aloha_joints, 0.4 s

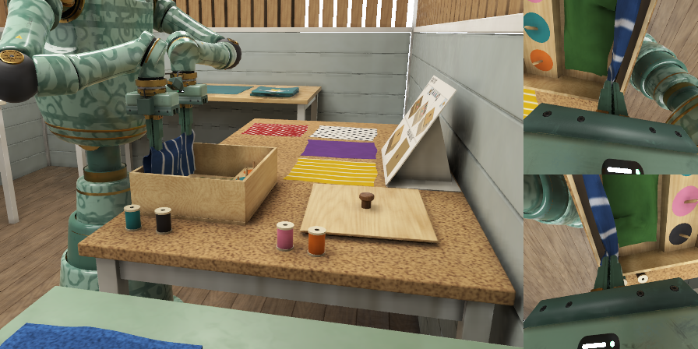R joints 31 57 -48 136 100 -124 17, 298 -243 950, 1 0 -100, 100 0 1, 2. L joints 66 2 -88 104 103 -120 51, 299 -66 950, 1 0 -100, -100 0 -1, 2. Torso joints 404. Base. Camera 799 -1226 1202, -23 93 -29, 97 24 0
[1.149, 0.029, -1.543, 1.810, 1.798, -2.094, 0.885, 0.02, 0.541, 0.990, -0.846, 2.377, 1.751, -2.163, 0.302, 0.02, 0.404, 0.000, 0.000, 0.000]

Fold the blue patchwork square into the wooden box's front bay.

[1.143, 0.030, -1.542, 1.803, 1.790, -2.091, 0.876, 0.01, 0.542, 0.983, -0.848, 2.367, 1.748, -2.163, 0.297, 0.02, 0.404, 0.000, 0.000, 0.000]
